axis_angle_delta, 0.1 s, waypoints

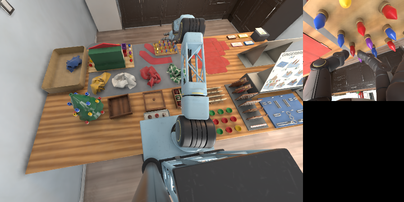R 1063 -219 841, 44 -15 -88, 55 83 13, 21, tips 0 -24 176, 30 125 157, 0 20 178, -30 122 159. Base. Camera 2 193 1655, 43 -7 -90, -15 -99 0

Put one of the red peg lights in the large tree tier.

position: 0.0 0.0 -1.1; rotation: -0.36 0.67 0.64 0.4; gripper: 1.2; thumb: 0.0 0.3 0.0; index: 0.0 -0.1 0.0; middle: 0.0 -0.4 0.0; ring: 0.0 0.3 -0.3
base: 0.0 0.0 0.0
